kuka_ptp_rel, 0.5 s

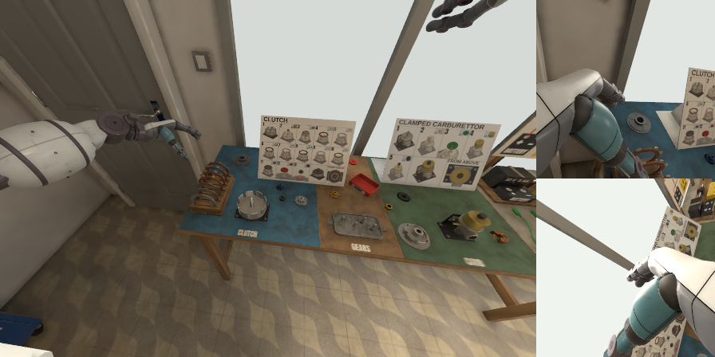R joints 106 56 -46 126 -126 99 -26, 688 -231 647, 78 53 -32, 40 -83 -39, 119, tips 21 -14 152, 30 130 154, 6 130 155. L joints 80 72 -68 90 119 -34 11, 767 396 215, 5 -71 -70, -100 -3 -4, 119, tips 21 14 152, 30 -130 154, 6 -130 154. Torso joints 500. Base. Head 6 46. Camera 183 9 649, 69 8 -72, 11 -99 0

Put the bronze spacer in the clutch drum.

R: PTP_REL {A1 -0.73, A2 -0.14, A3 0.41, A4 -0.35, A5 2.24, A6 -1.36, A7 0.39}
L: PTP_REL {A1 0.03, A2 0.01, A3 0.06, A4 0.03, A5 -0.07, A6 -0.03, A7 0.08}
